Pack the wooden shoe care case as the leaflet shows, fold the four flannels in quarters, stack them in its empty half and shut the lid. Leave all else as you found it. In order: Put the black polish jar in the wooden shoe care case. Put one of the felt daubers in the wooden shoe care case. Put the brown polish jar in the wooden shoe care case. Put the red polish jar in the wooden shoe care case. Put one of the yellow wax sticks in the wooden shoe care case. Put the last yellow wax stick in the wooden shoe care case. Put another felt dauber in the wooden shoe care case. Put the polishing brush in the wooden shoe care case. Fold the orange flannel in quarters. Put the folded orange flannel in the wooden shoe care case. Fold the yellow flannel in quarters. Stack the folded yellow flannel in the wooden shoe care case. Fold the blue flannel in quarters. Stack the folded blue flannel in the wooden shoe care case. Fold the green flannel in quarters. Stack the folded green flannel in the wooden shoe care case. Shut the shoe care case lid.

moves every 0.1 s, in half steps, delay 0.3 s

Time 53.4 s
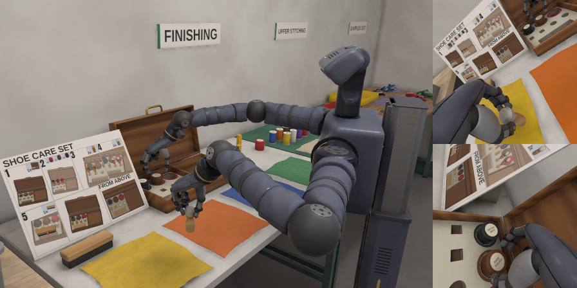C518 R446643600500600500402500479052t515513625i524580625m506581625r490541564l479539558e544590635 L486625487501600501584500446020t515473624i524438625m506437625r490457556l478458551e549588406

R564458549500514500500
R570480562500518498500
R573490568500520498500e568478563
R573492568500520498500e571480558
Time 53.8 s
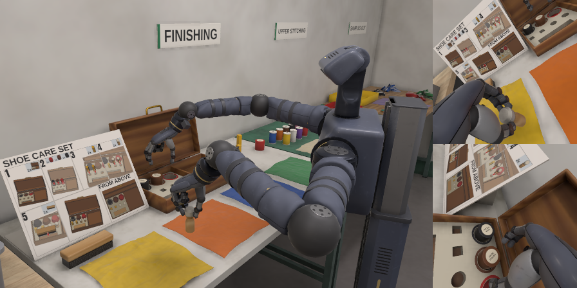C518 R452633603500600500402500482066t515506625i523587625m507588625r490541566l478539560e549584642 L486625487501600501584500446020t515473624i524438625m506437625r490457556l478458551e549588406

R575490566500520500500e573490554
R575490566500520500500
R573490568500520498500
R573490568500520498500
